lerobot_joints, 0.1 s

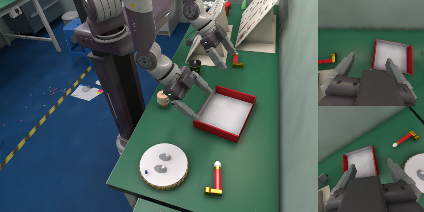R joints 26 15 51 110 -42 -40 25, 431 -266 155, 65 16 -74, -5 -97 -25, 93. L joints -39 29 31 112 44 -33 -10, 437 -12 157, 63 -3 -77, -6 -100 -1, 94. Torso joints 782. Base. Camera 602 -740 661, -40 58 -71, 87 48 -11
{"right_j1.pos": 26.3, "right_j2.pos": 15.0, "right_j3.pos": 51.4, "right_j4.pos": 110.4, "right_j5.pos": -42.1, "right_j6.pos": -39.5, "right_j7.pos": 24.8, "right_grip.pos": 99, "left_j1.pos": -39.3, "left_j2.pos": 28.8, "left_j3.pos": 31.1, "left_j4.pos": 111.9, "left_j5.pos": 43.6, "left_j6.pos": -33.1, "left_j7.pos": -9.8, "left_grip.pos": 100, "t1.pos": 782.1, "forward.pos": 0.0, "left.pos": 0.0, "turn_left.pos": 0.0}

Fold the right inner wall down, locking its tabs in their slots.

{"done": true}
